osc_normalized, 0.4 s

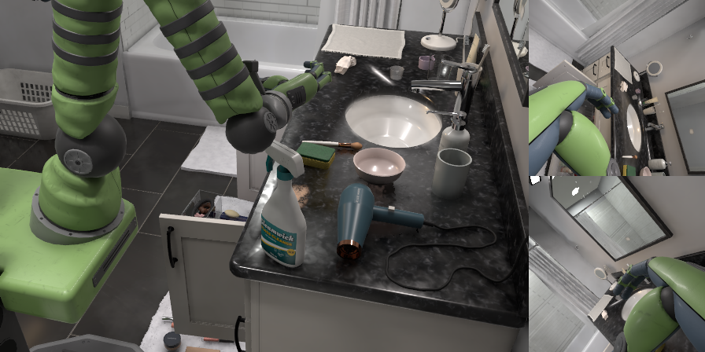R 284 -528 1233, 87 44 -21, 47 -88 10, 100, tips 15 -17 144, 23 98 144, 6 98 144. L 622 30 1233, -16 -98 -13, -93 11 36, 118, tips 15 27 141, 23 -110 144, 6 -110 144. Camera -665 -726 1678, 79 19 -58, 24 -97 1

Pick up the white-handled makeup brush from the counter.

[0.396, -0.114, -0.089, -0.355, 0.126, 0.168, -0.21, 0.001, 0.047, -0.002, 0.000, -0.102, 0.000, 0.000, -0.101, 0.000, 0.000, 0.000, 0.000, 0.000, 0.000, 0.000, -1.00, 0.000, 0.000, 0.000, 0.000, 0.000, 0.000, 0.000, 0.000, 0.000]
